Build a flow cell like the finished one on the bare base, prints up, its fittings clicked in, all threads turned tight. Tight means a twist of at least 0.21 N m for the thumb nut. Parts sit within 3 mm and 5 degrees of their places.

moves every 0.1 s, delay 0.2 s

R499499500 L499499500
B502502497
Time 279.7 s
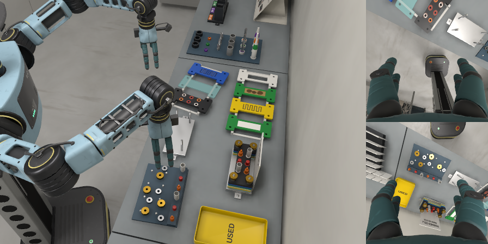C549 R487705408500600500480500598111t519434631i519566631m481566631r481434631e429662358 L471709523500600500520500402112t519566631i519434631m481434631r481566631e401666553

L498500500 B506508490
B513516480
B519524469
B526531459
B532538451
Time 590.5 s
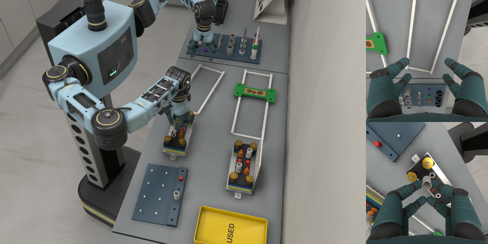C549 R499745467500600499439500579012t518485631i519514631m481507628r481492629e453683406 L526737559500600500403500523067t519541631i519459631m481459631r481541631e487692624

R498513500
hold
R499501500
hold
hold
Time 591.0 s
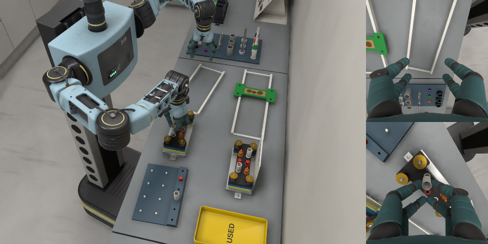C549 R499752469500600500440500580012t518485631i519514631m481507628r481492629e454686408 L526736559500600500403500523067t519541631i519459631m481459631r481541631e487693624

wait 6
R498501500
R498502500
R498504500
R498504500
R499504500
R499503500
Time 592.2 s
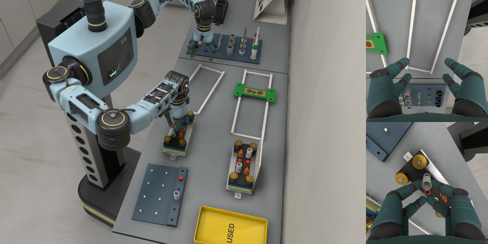C549 R499752469500600500440500580012t518485631i519514631m481507628r481492629e454686408 L526737559500600500403500523067t519541631i519459631m481459631r481541631e487693624

hold
R498501499
hold
hold
hold
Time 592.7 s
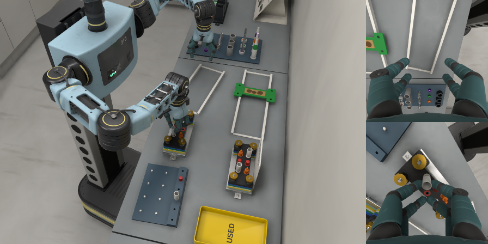C549 R499754470500600500440500580012t518485631i519514631m481507628r481492629e454687408 L526737559500600500403500523067t519541631i519459631m481459631r481541631e487693624

R499502500t500509497i500484494m500495498r500506497
R499504501t500521490i500467481m500478486r500523486
R499507501t500533479i500454462m500464469r500537469
R498509500t500537474i500451452m500461461r500540461
R498512500i500451451r500539461
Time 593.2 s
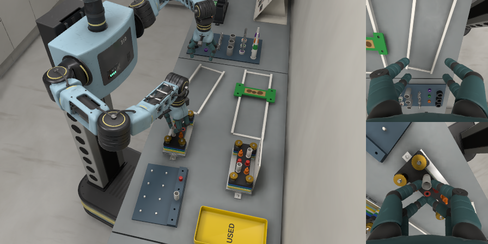C549 R499754469500600500440500580011t518486631i519513631m481505627r481494628e454687408 L526737559500600500403500523067t519541631i519459631m481459631r481541631e487693624

R498514499
R499514499
Ri500451452
hold
hold
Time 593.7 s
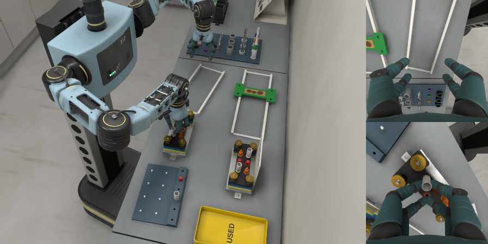C549 R498756470500600500440500580009t518487629i519512630m481504627r481495627e455688408 L525736559500600500403500523067t519541631i519459631m481459631r481541631e487693624

R499507499
R499503499
R499499500
R499496500
R498496500
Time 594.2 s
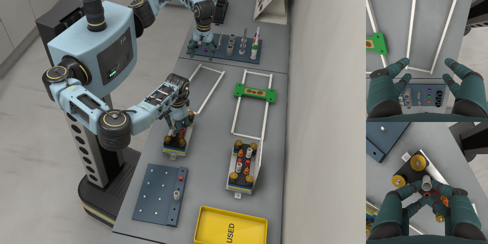C549 R498756470499600499440500580009t518487629i519512630m481504627r481495627e455688408 L526737559500600500403500523067t519541631i519459631m481459631r481541631e487693624

hold
hold
R499498500t500529483i500458467m500468473r500533473
Rt500511496i500483492m500487493r500513493
R499499500t500499500i500501500m500501500r500499500
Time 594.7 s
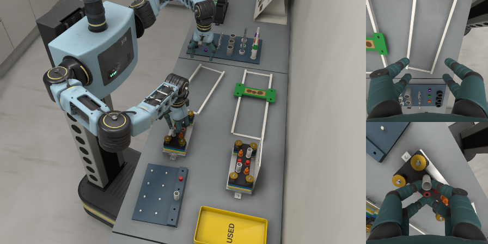C549 R498755470500600500440500580009t518487629i519512631m481504627r481495627e454688408 L526736559500600500403500523067t519541631i519459631m481459631r481541631e487693624

R499497500t500497500i500503500m500503500r500497500
R499488498t500496500i500505500m500505500r500496500
R499477495500501500500t500493500i500508499m500511501r500490501
R501473486500502500500t500493501i500506500m500512503r500489502e492485493
R502475475500503500500t500500501i500501500m500508503r500493502
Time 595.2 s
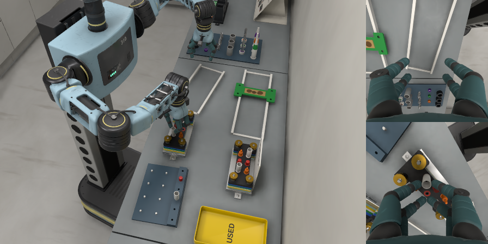C549 R499753469500600500440500580019t518482630i519517631m481508628r481490628e454687408 L526736559500600500403500523067t519541631i519459631m481459631r481541631e487693624

R505487461500503500500m500504502r500496502
R507499450500503500500m500502501
R508511443500503500500
R509519441500503500500
R508523441499503500500
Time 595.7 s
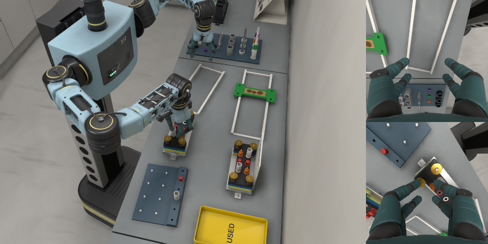C549 R501746456500600500443500582023t518481631i519520631m481518631r481481631e448683402 L526736559500600500403500523067t519541631i519459631m481459631r481541631e487693624

R508525442499503500500m500501500
R507523447e487507492
R507521453499502500500
R505516464
R503510475
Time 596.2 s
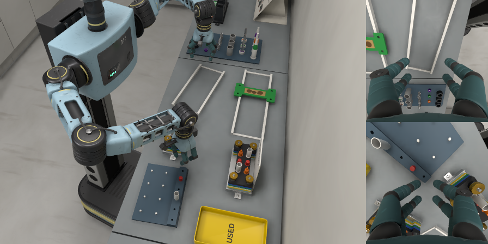C549 R505756432500600501446499584022t518481631i519519631m481519631r481481631e439688396 L526736559500600500403500523067t519541631i519459631m481459631r481541631e487693624

R501505487500501499500
hold
hold
hold
R499500500
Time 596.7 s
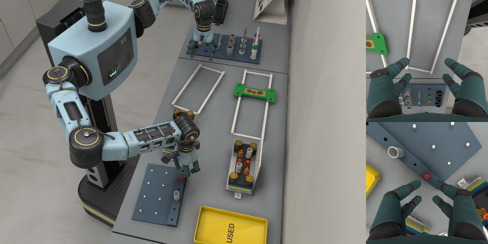C549 R506760424500600501448500585022t518481631i519519631m481519631r481481631e437689395 L526736559500600500403500523067t519541631i519459631m481459631r481541631e487693624

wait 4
R498508500
R497516500
R497524500
R498525499
R498521499
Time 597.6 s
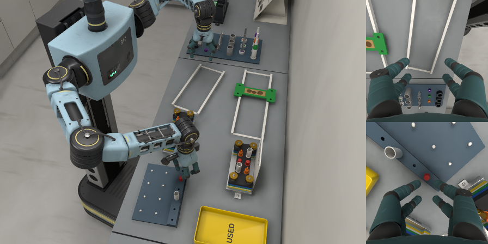C549 R506763424500600500448500585022t518481631i519519631m481519631r481481631e437690395 L526736559500600500403500523067t519541631i519459631m481459631r481541631e487693624

R499515500
R499509500
R499504500
hold
Rt500505500i500496500m500496500r500505500
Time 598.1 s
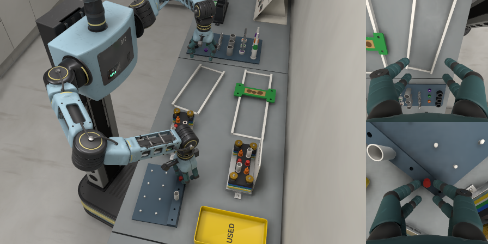C549 R506770424500600500448500585022t518481631i519519631m481519631r481481631e437694396 L526736559500600500403500523067t519541631i519459631m481459631r481541631e487693624

hold
Rt500505500i500495500m500496500r500505500
Rt500505500i500495500m500496500r500505500
Ri500495500m500496500
Rt501501500i500499500m500499500r500501500
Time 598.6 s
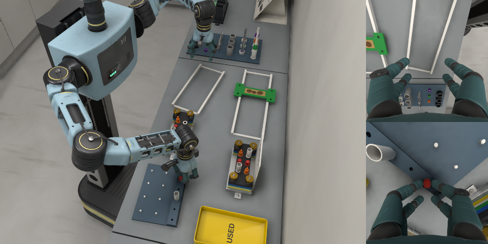C549 R506770424500600500448500585013t518486631i519515631m481516631r481486631e437694396 L526736559500600500403500523067t519541631i519459631m481459631r481541631e487693624

Rt501503498i500494497m500496498r500505498
Rt500505497i500492496m500494497r500507497
Rt500506498i500491497m500493498r500507497
hold
hold
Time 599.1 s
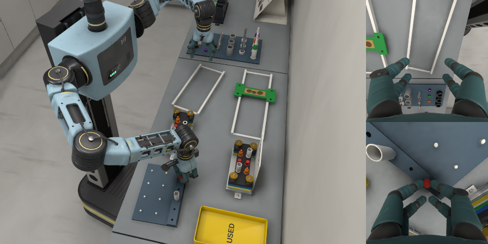C549 R506770424500600500448500585009t519488630i519513630m481510629r481492629e437694396 L526736559500600500403500523067t519541631i519459631m481459631r481541631e487693624

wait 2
R499487501
R499475504
R499464513e502484500
R500460524e508481503
R500464538
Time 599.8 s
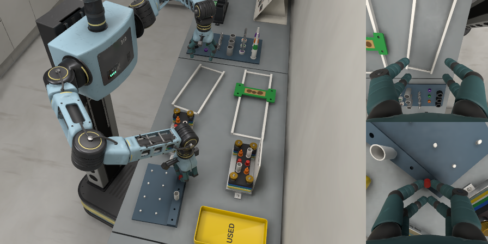C549 R506767424500600500448500585009t519488631i519513631m481508629r481494629e437693395 L526736559500600500403500523067t519541631i519459631m481459631r481541631e487693624

R501470549
R501477557
R502482561
R502485562
R501486562e532492527
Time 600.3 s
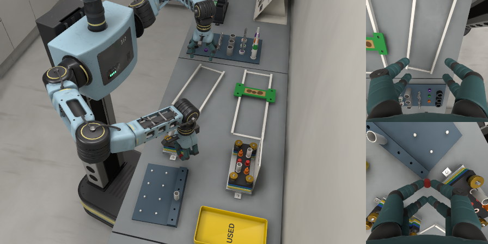C549 R507753440501600500448500585009t519488631i519513631m481508629r481494629e443687398 L526736559500600500403500523067t519541631i519459631m481459631r481541631e487693624

R501487561 Le500500501
R501489558
R501495550
R500504539i501491496
R500516524i501491496
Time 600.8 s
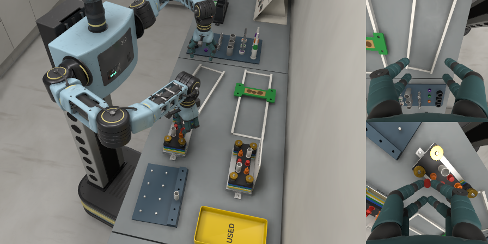C549 R508748465500600500448500585009t519488631i519513631m481508629r481494629e456683410 L526736559500600500403500523067t519541631i519459631m481459631r481541631e487693624

R499524512i501491497
R499526504500500500500i501492497
R498521501i502492497
R498513500i502492497
Ri502492497
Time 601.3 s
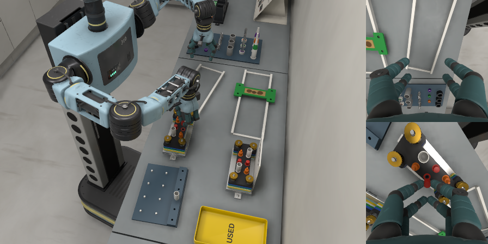C549 R508754476500600500448500585009t519488631i519513631m481508629r481494629e462687416 L526737559500600500403500523067t519541631i519459631m481459631r481541631e487693624

Ri502492497
Ri502492497
Ri502492497
Ri502492497
Ri502492497
Ri502492497
Ri502492497
Ri502492497
Ri502492497
Ri502492497
R499501499i502492497
R500502499i502492497
R500504499i503492497
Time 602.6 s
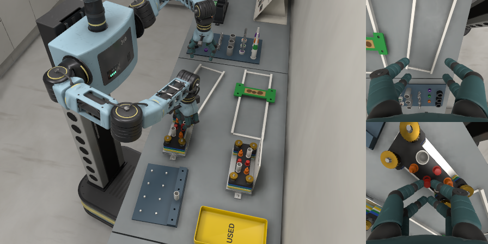C549 R508757476500600500448500585009t519488631i519513631m481508629r481494629e462688417 L526737559500600500403500523067t519541631i519459631m481459631r481541631e487693624

R499504500i503492497
R499504500i503492497
Rt499505498i503492497
Ri503492497
Ri503492497
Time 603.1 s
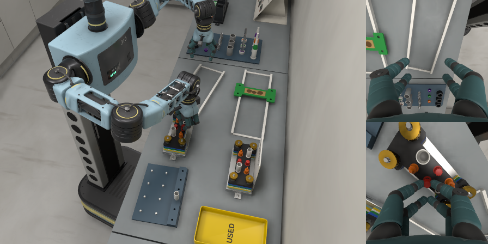C549 R508759476500600500448500585009t519488631i519513631m481508629r481494629e462689417 L526737559500600500403500523067t519541631i519459631m481459631r481541631e487693624

Rt500505498i503492497
Ri503492497
Ri503491497
R498500500t500508497i503487495m500495498r500506498
R498502500t500519490i502471483m500478486r500522486
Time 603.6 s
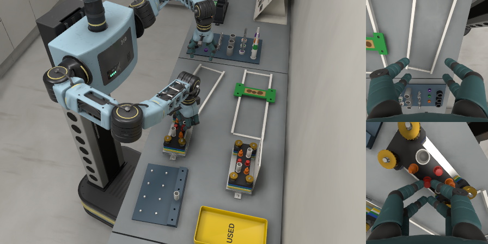C549 R508759476500600500448500585009t518488631i519513631m481508629r481494629e462689417 L526737559500600500403500523067t519541631i519459631m481459631r481541631e487693624

R498505499t500531479i502456464m500464469r500536469
R498507499t500536473i501452453m500459458r500540458
R498510499i501452453m500460459
R498511500i501452452
R498514500t501534475i501452453
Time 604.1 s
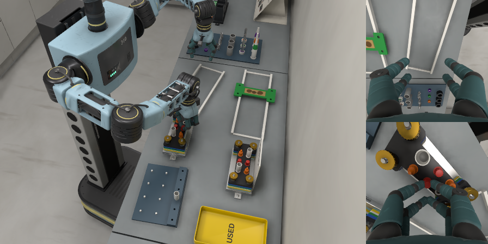C549 R508760476500600500448500585006t518490629i519512630m481505628r481496627e462690417 L526736559500600500403500523067t519541631i519459631m481459631r481541631e487693624

R499514500t501534474
hold
hold
hold
R499508499
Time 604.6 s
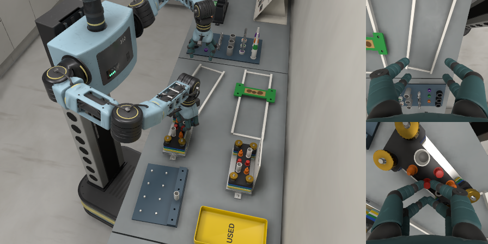C549 R508761476499600499448500585005t518490629i519511629m481505628r481497627e462691418 L525736559500600500403500523067t519541631i519459631m481459631r481541631e487693624

R498504499
R499500499
R499497499
hold
R498497500
hold
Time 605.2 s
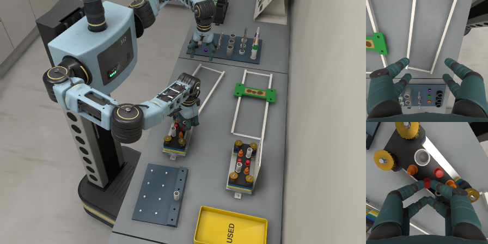C549 R508761476499600500448500585005t518490629i519511630m481505628r481497627e462691417 L526737559500600500403500523067t519541631i519459631m481459631r481541631e487693624

hold
R499499500t500528483i500460469m500466472r500533472
Rt500510496i500484493m500487493r500513493
Rt500499500i500501500m500501500r500499500
R499497499t500497500i500503500m500503500r500497500
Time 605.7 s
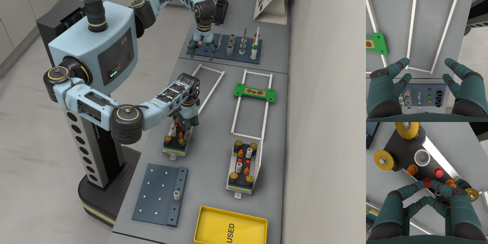C549 R508761476500600500448500585006t518489629i519511630m481505628r481496627e462691417 L526736559500600500403500523067t519541631i519459631m481459631r481541631e487693624

R498487497500502500500t500496500i500504500m500504500r500496500
R498475493500505500500
R497466482500509500500t500500499
R496466470500512500500t500497500i500504500m500508501r500491501
R496473454500514500500t500495501i500505500m500509502r500489502e476484473
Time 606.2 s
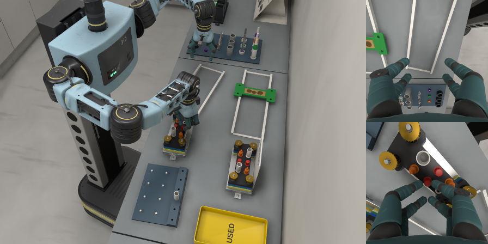C549 R508757476500600500450500586015t518484630i519516630m481510628r481492628e461689416 L526737559500600500403500523067t519541631i519459631m481459631r481541631e487693624

R495482443500514500500m500509502r500490502
R495492435500514500500t500496501r500493502
R494499434500513501500i500502501m500504501
R494503433500512501500r500497501
R494505433499512501500
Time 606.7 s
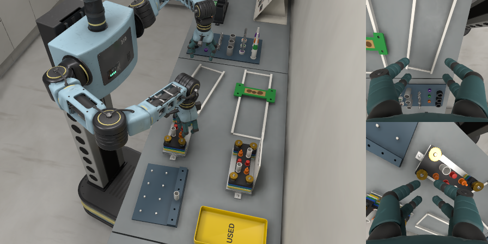C549 R507747457501600500467500594025t518480630i519521630m481520630r481481630e451684405 L526736559500600500403500523067t519541631i519459631m481459631r481541631e487693624

R494505433499512500500e469502481
R494505433499512500500e470499484
R494505432499512500500
R494505433499512500500
R495506438499512500500
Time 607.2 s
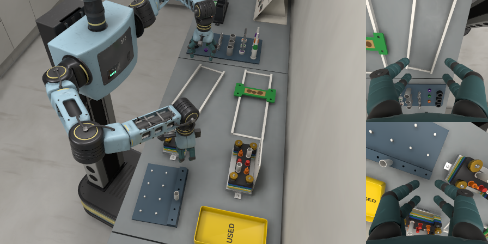C549 R505748429500600501484499599028t518478631i519522631m481522631r481478631e437685395 L526736559500600500403500523067t519541631i519459631m481459631r481541631e486692624

R495509445499511500500
R496515460500509500500
R497521475500508500500
R498522488499506499500
R499520496499504499500
